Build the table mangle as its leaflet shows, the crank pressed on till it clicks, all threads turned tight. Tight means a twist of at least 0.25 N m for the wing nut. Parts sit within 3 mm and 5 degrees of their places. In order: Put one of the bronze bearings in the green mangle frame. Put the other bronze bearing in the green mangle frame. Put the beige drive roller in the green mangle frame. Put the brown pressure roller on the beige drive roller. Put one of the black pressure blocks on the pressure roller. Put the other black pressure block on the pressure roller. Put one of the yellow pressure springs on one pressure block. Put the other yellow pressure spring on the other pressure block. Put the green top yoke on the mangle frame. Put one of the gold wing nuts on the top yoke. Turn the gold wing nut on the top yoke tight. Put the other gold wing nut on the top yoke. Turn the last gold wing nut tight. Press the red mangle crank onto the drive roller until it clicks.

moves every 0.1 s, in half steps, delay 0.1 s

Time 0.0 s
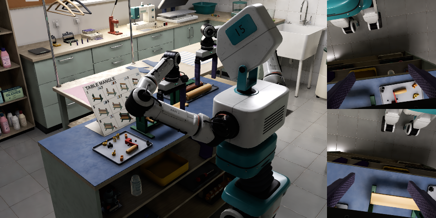C526 R551657648500600500430500428128e625603656 L505669572500600500431500428128e475620506

hold
R500496500 L500496500
R500488500e500488500 L500488500e500488500
R500480500e500480500 L500482500e500480500
R500486500e500484500 L500486500e500484500
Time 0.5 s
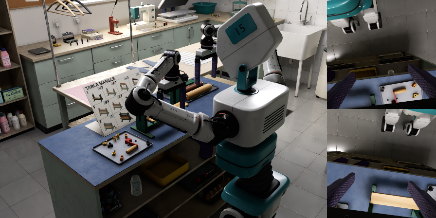C526 R551655648500600500430500428128e625602656 L505667572500600500431500428128e475619506

hold
L500500500
hold
hold
L467498514
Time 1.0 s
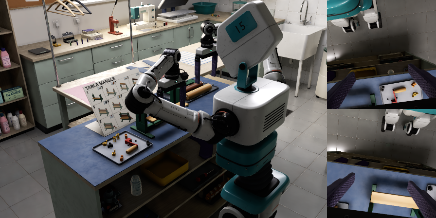C526 R551654648500600500430500428128e625600656 L505666572500600500431500428128e475617506

L432496529
L405494541
L390494548
L384494552e495506536
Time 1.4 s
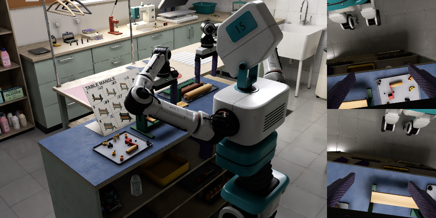C526 R551654648500600500430500428128e625600656 L493665578501600500431501428128e474619508

L382494550e501498542
L384494550e502498550
L390494548e504500558
L413494538
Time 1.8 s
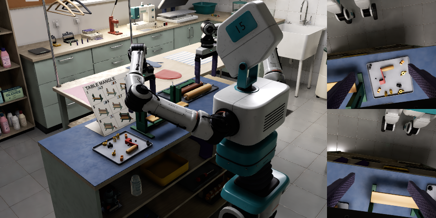C526 R551654648500600500430500428128e625600656 L468664589501600500431501428128e473620518

L440496526
L469498514
L490500505
hold
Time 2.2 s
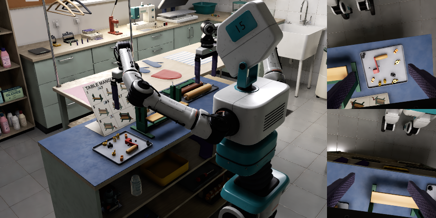C526 R551654648500600500430500428128e625599656 L454663594501600500431501428128e474620527

hold
hold
hold
R498500502
R487504507500496500500
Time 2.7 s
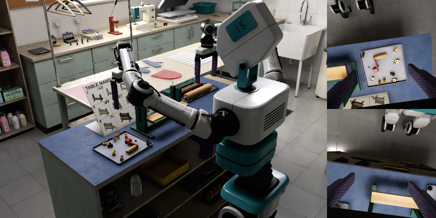C526 R551654648500600500430500428128e625599656 L454663594500600500431500428128e474620527

R471512516502492500500e471516510
R452520527502488500500e455528519
R437530534502484500500e440538522
R431540537502482502500e434546521
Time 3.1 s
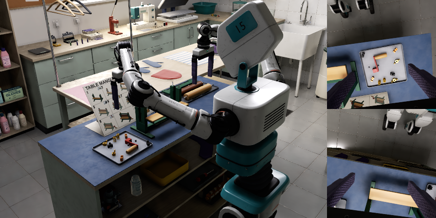C526 R546657652500600501434501425128e619603658 L454663594500600500431500428128e474620527

R433548535502484502500e436556521
R440552532500486500500e441556518
R450550526498488500500e451550512
R465540517498492500500e467540510
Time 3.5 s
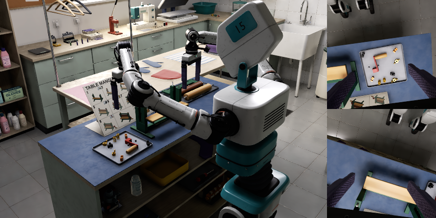C526 R531666659500600501444501417128e605614662 L454663595500600500431500428128e474620527

R481522511500496502500e483524507 L500500500
R494508504
hold
R500500500
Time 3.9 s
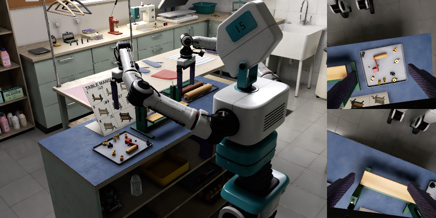C526 R527672662500600500447500415128e600620664 L454663595500600500431500428128e474620527

hold
B500500499
B500500492
B500500479
R502500502 B500500464
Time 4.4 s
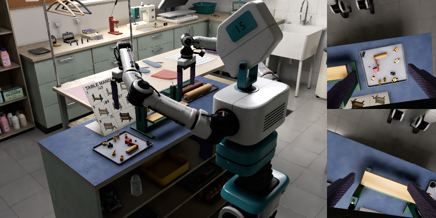C526 R527672662500600500446500416128e601620664 L454663596500600500430500429128e474620528

L502500504 B500500452
B500500442
R502500500 L502500502 B500500434
B500500429
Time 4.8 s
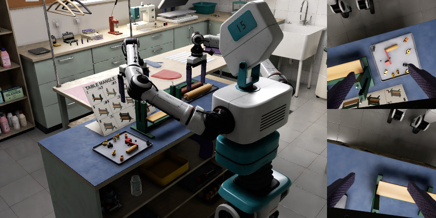C526 R544672671500600500435500424128e618620662 L462663615500600500421500439128e473620545

B500500427
B500500427
B500500431
B500500438
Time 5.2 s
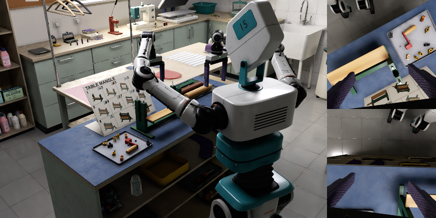C526 R573672679499600500420500440128e642620654 L480663642500600500409500458128e476620572

B500500447
B500500458
B500500471
R498500500 L498500498 B500500485
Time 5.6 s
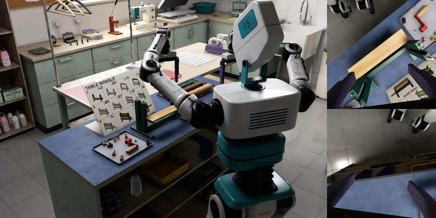C526 R595672681499600500411499454128e660620645 L498663660500600500404500473128e481620591

R496500500 L496500498 B504500496
B515500501
B530500501
B543500500
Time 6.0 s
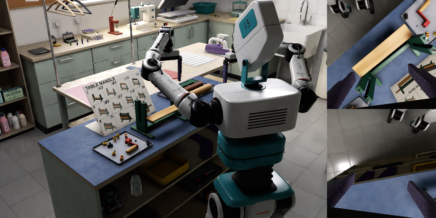C526 R597672682499600501410500456128e661620645 L500662664500600501403500476128e481620596

B553500500
B558500500
B559500500
L500500500 B556500499
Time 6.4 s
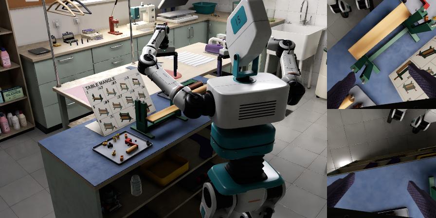C526 R592672704500600500410500456128e656620666 L494663685500600500403500476128e476620617

B548500499
B537500500
B524500500
B510500501
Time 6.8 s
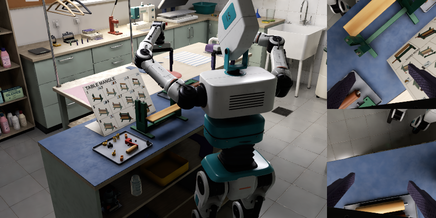C526 R587673725500600500410500456128e651620687 L489663707500600500403500476128e471620638

B501500504
B498500510
B499500517
B500500524
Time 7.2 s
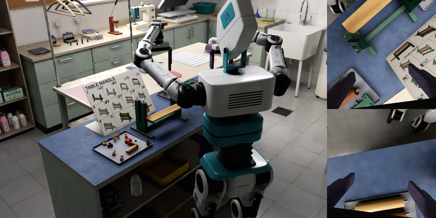C526 R585672727500600500411500455128e649620690 L488663707500600500403500474128e470620639

R498500502 B501500532
L498500498 B501500539
R498500498 B500500545
R498500500 B500500550
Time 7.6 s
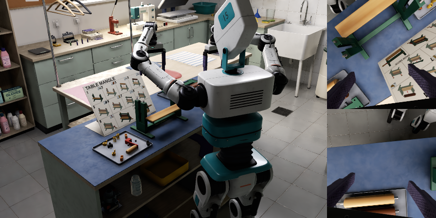C526 R572672727500600500415500447128e639620696 L477663698500600500406500466128e466620628

R498500500 B500500556
L498500500 B500500561
L498500498 B500500566
B500500571
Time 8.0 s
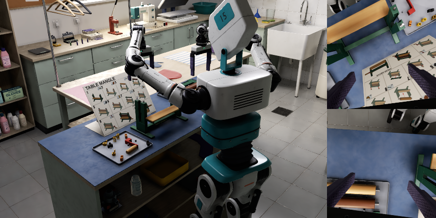C526 R550672723500600500425500433128e621620704 L461663679500600500413500450128e462620607

R500500498500498500500 B500500575
B500500577
B500500579
B500500582
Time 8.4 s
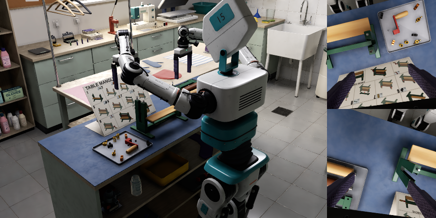C526 R522672712500600500443500418128e595620710 L445663649500600500427500432128e462620580

B500500583
R498500500 B500500584
B500500584
B500500583
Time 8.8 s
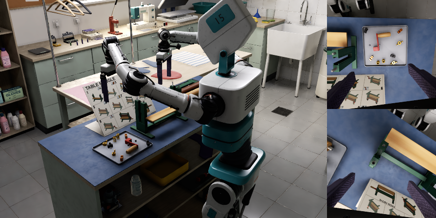C526 R494672693500600500465500406128e566620709 L435663612500600500446500416128e469620550

B500500581
B500500579
B500500577
B500500575
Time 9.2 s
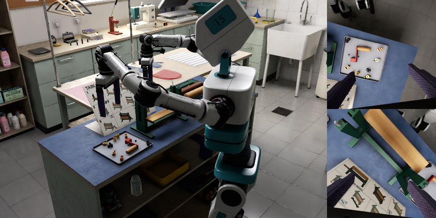C526 R472672667500600500490500401128e538620701 L435663575500600500468500405128e483620523

B500500571
B500500566
B500500561
R502500502 B500500556
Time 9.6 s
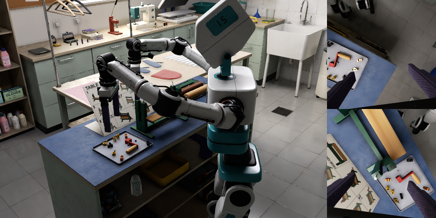C526 R459672641500600500511500401128e516620688 L443663544500600500490500401128e501620503

B500500551
B500500545
L500500502 B500500538
B500500531
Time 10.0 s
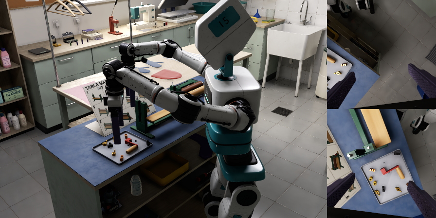C526 R453672621500600500527500404128e502620677 L452663522500600500505500400128e516620491

R500500502500502500500 B500500525
L498500502 B500500518
R500500502 L498500502 B500500510
hold
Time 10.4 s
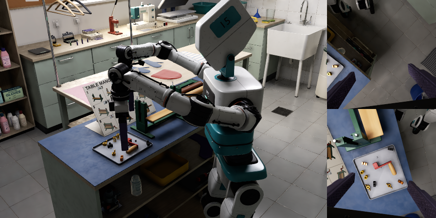C526 R451672611500600500534500406128e495620670 L458663512500600500513500401128e524620486

hold
hold
hold
R495522484500528500460
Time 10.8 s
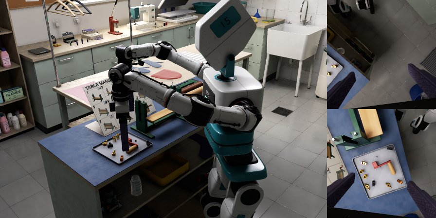C526 R451672611500600500534500406128e495620670 L459663512500600500514500401128e525620486

R490544467500560500460
R487562455500582500460
R486570449500596500500
R484574445500600500460e486518451
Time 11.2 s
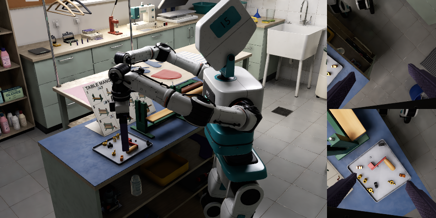C526 R449680605500600500496500400109e493622665 L459663512500600500514500401128e525620486

R484574445500600502460e488518447
R484574445500602502460e488524445
R484576445498602500460e488532445
R484574445498600502460e492532445
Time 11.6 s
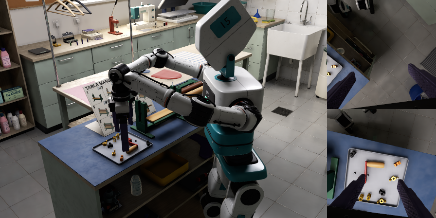C526 R446697593500600501428501430067e490627653 L459663512500600500514500401128e525620486

R486570449500594502473e494536443
R489554459500576502500e498528452
R492536471498552502500
R495518486498526502500
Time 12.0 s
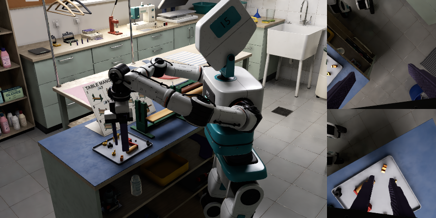C526 R443712582501600501400501491025e488634640 L458663512500600500514500401128e525620486

R498506496500508500500
hold
hold
hold
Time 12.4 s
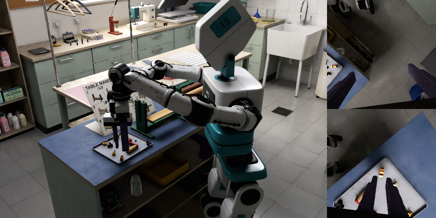C526 R442714580500600500400500503021e488636638 L459663512500600500514500401128e525620486

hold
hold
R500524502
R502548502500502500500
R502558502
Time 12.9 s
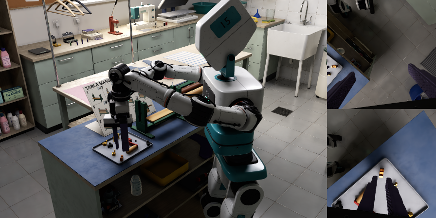C526 R442717580500600500400500503021e488636638 L459663512500600500514500401128e525620486

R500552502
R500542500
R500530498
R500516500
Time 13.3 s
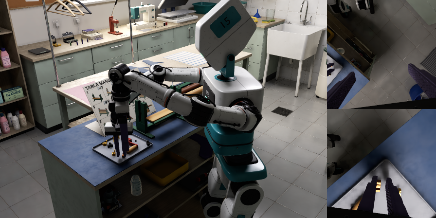C526 R442727580500600500400500504021e487642638 L459663512500600500514500401128e525620486

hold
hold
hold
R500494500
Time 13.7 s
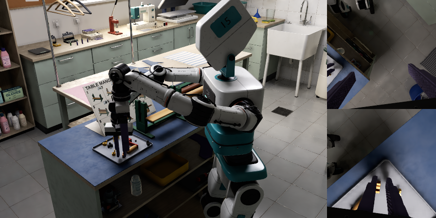C526 R442727580500600500400500504021e487643638 L459663512500600500514500401128e525620486

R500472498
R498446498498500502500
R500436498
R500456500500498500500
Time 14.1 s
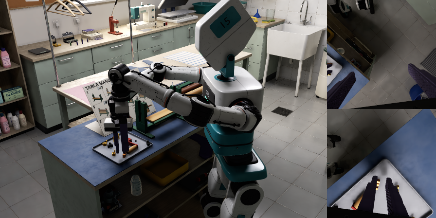C526 R442719580500600500400500504021e488639639 L458663512500600500514500401128e525621486

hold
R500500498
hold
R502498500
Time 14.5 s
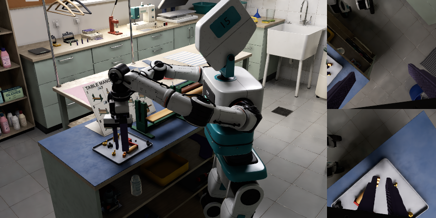C526 R442716580500600500400500503021e488637639 L458663512500600500514500401128e525620486

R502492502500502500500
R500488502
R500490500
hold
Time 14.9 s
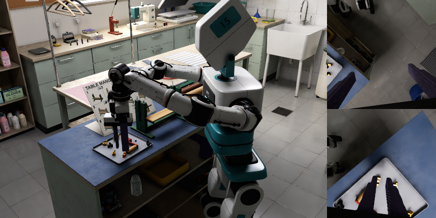C526 R442714580500600500400500504021e488636639 L459663512500600500514500401128e525620486

hold
hold
R509500521500516500500
R517500537500528500500
R512500529500522500500
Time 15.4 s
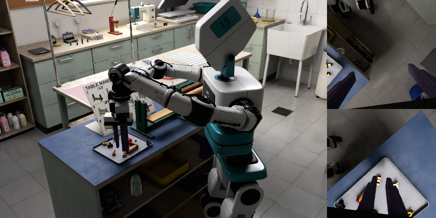C526 R443714582500600500400500508021e488635641 L459663512500600500514500401128e525620486

R505502510
hold
hold
R500524500500498500500
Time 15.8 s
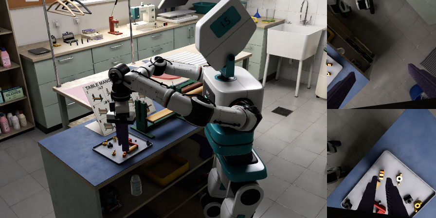C526 R445714585500600500402500518021e488633646 L459663512500600500514500401128e525620486

R498548498500496500500
R498556496e495524488
R498552498
R500542500
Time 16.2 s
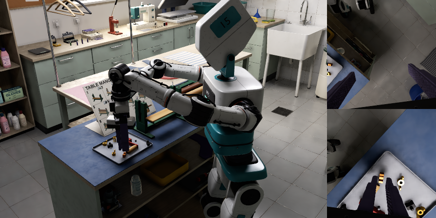C526 R445722585500600500401500516021e487637644 L458663512500600500514500401128e525620486

R502530500
R500516500
hold
hold
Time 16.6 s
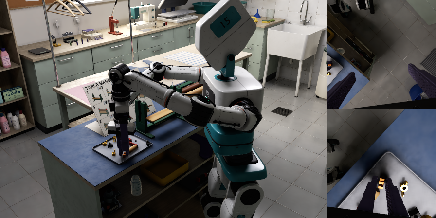C526 R445729585500600500401500516021e487640644 L459663512500600500514500401128e525620486

hold
R500498500500500500479
hold
hold
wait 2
